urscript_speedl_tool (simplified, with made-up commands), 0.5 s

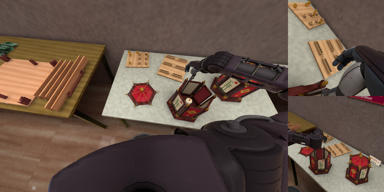R 261 435 373, 2 100 0, -11 0 99, 50, tips 13 8 105, 20 71 105, 5 71 105, -8 33 55, -18 33 50. Base. Camera 692, 0 88 47, 100 0 0

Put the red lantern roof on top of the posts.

speedl(in_tool([0.216, 0.047, 0.099, -0.01, 0.01, -0.68]), a=5)
rq_move(97)
set_thumb([0.000, 0.000, 0.000])
set_index([0.000, 0.000, 0.000])
set_middle([0.000, 0.000, 0.000])
set_ring([0.000, 0.000, 0.000])
set_little([0.000, 0.000, 0.000])
set_base([0.000, 0.000, 0.000])
